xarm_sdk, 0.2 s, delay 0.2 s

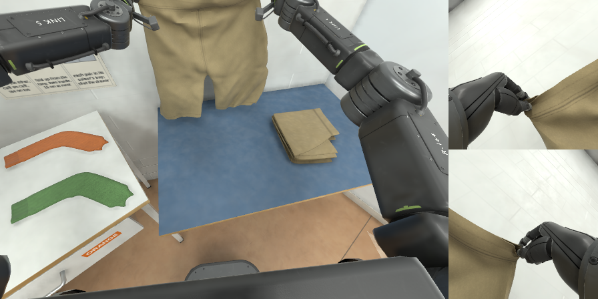R 834 -176 538, 89 19 -42, 41 9 91, 0, tips 13 41 103, 18 50 106, 3 41 106, -11 39 102, -23 40 92. L 784 171 539, 91 -4 -41, -41 1 -91, 0, tips 13 -33 105, 18 -45 106, 4 -42 105, -11 -38 102, -23 -40 92. Base. Head -5 52. Camera 131 -7 656, 60 -6 -80, -9 -100 0
right.set_servo_cartesian([834.1, -176.2, 538.2, 114.6, 0.2, 102.1])
right.set_gripper_position(0)
right.move_thumb(13.2, 40.7, 102.7)
right.move_index(18.3, 50.3, 105.5)
right.move_middle(3.2, 40.6, 105.6)
right.move_ring(-10.5, 38.6, 101.8)
right.move_little(-23.0, 40.3, 92.1)
left.set_servo_cartesian([783.7, 170.8, 538.6, -114.2, -0.4, -92.2])
left.set_gripper_position(0)
left.move_thumb(13.2, -32.6, 105.1)
left.move_index(18.3, -44.9, 106.3)
left.move_middle(3.8, -42.2, 104.8)
left.move_ring(-10.8, -38.3, 102.5)
left.move_little(-23.2, -40.0, 92.0)
base.move(0.0, 0.0, 0.0)
head.move(-5.3, 52.5)

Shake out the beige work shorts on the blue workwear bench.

right.set_servo_cartesian([809.6, -180.5, 503.7, 118.8, 0.4, 103.3])
right.set_gripper_position(4)
right.move_thumb(19.4, 77.1, 73.7)
right.move_index(16.6, 26.0, 92.9)
right.move_middle(4.7, 27.4, 97.0)
right.move_little(-22.9, 40.3, 92.2)
left.set_servo_cartesian([758.5, 168.0, 503.7, -118.7, -0.2, -93.2])
left.move_thumb(20.5, -77.3, 72.9)
left.move_index(14.1, -16.5, 90.1)
left.move_middle(4.3, -30.0, 97.5)
left.move_ring(-10.4, -38.7, 102.1)
left.move_little(-23.2, -40.2, 91.9)
